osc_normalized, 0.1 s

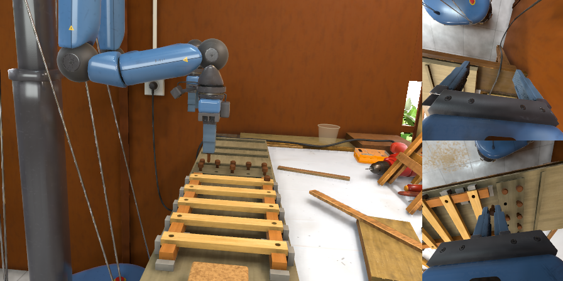R 358 -263 121, 1 1 -100, 22 98 1, 13. L 364 305 137, 0 -1 -100, 21 98 -1, 94. Base. Camera 241 -1128 349, 13 96 -24, 99 -13 4

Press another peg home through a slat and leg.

[-0.054, -0.065, 0.001, -0.003, -0.006, 0.001, 0.99, 0.000, 0.000, 0.000, 0.000, 0.000, 0.000, -0.99, 0.000, 0.000, 0.000]
